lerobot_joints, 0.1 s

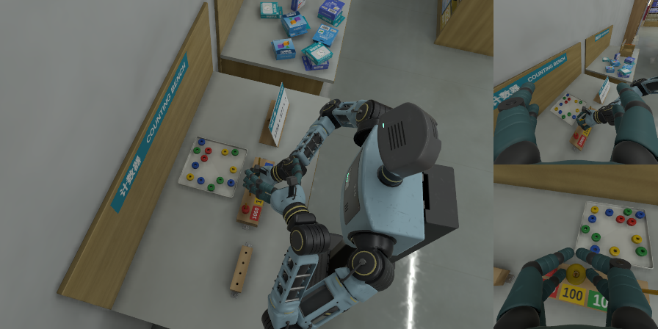R joints 18 39 -61 127 -4 -76 152, 436 -89 152, 69 10 -72, 14 -99 0, 2, tips 19 -10 129, 19 8 127, -19 22 131, -19 -22 131. L joints 53 39 -8 144 -96 81 -72, 359 58 574, 47 -82 -33, -88 -48 -7, 112, tips 19 66 131, 19 -66 131, -19 -66 131, -19 66 131. Torso joints 853. Base. Camera 372 475 1399, 6 -46 -89, -98 -19 3
{"right_j1.pos": 18.4, "right_j2.pos": 39.0, "right_j3.pos": -60.9, "right_j4.pos": 126.9, "right_j5.pos": -3.8, "right_j6.pos": -76.3, "right_j7.pos": 152.4, "right_grip.pos": 2, "right_thumb_x.pos": 18.6, "right_thumb_y.pos": -9.9, "right_thumb_z.pos": 128.7, "right_index_x.pos": 18.6, "right_index_y.pos": 8.0, "right_index_z.pos": 127.5, "right_middle_x.pos": -18.6, "right_middle_y.pos": 22.1, "right_middle_z.pos": 131.2, "right_ring_x.pos": -18.6, "right_ring_y.pos": -21.7, "right_ring_z.pos": 130.9, "left_j1.pos": 52.7, "left_j2.pos": 39.0, "left_j3.pos": -8.5, "left_j4.pos": 144.0, "left_j5.pos": -95.6, "left_j6.pos": 81.2, "left_j7.pos": -71.5, "left_grip.pos": 100, "left_thumb_x.pos": 18.6, "left_thumb_y.pos": 66.1, "left_thumb_z.pos": 131.0, "left_index_x.pos": 18.6, "left_index_y.pos": -66.1, "left_index_z.pos": 131.0, "left_middle_x.pos": -18.6, "left_middle_y.pos": -66.1, "left_middle_z.pos": 131.0, "left_ring_x.pos": -18.6, "left_ring_y.pos": 66.2, "left_ring_z.pos": 131.0, "t1.pos": 852.6, "forward.pos": 0.0, "left.pos": 0.0, "turn_left.pos": 0.0}

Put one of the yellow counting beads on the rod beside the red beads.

{"right_j1.pos": 18.0, "right_j2.pos": 38.6, "right_j3.pos": -61.3, "right_j4.pos": 125.4, "right_j5.pos": -4.7, "right_j6.pos": -74.9, "right_j7.pos": 152.8, "right_grip.pos": 1, "right_thumb_x.pos": 18.6, "right_thumb_y.pos": -9.6, "right_thumb_z.pos": 128.2, "right_index_x.pos": 18.6, "right_index_y.pos": 7.6, "right_index_z.pos": 126.9, "right_middle_x.pos": -18.6, "right_middle_y.pos": 9.5, "right_middle_z.pos": 127.7, "right_ring_x.pos": -18.6, "right_ring_y.pos": -10.0, "right_ring_z.pos": 127.4, "left_j1.pos": 52.7, "left_j2.pos": 39.0, "left_j3.pos": -8.5, "left_j4.pos": 144.0, "left_j5.pos": -95.6, "left_j6.pos": 81.2, "left_j7.pos": -71.5, "left_grip.pos": 100, "left_thumb_x.pos": 18.6, "left_thumb_y.pos": 66.1, "left_thumb_z.pos": 131.0, "left_index_x.pos": 18.6, "left_index_y.pos": -66.2, "left_index_z.pos": 131.0, "left_middle_x.pos": -18.6, "left_middle_y.pos": -66.2, "left_middle_z.pos": 131.0, "left_ring_x.pos": -18.6, "left_ring_y.pos": 66.2, "left_ring_z.pos": 131.0, "t1.pos": 852.6, "forward.pos": 0.0, "left.pos": 0.0, "turn_left.pos": 0.0}
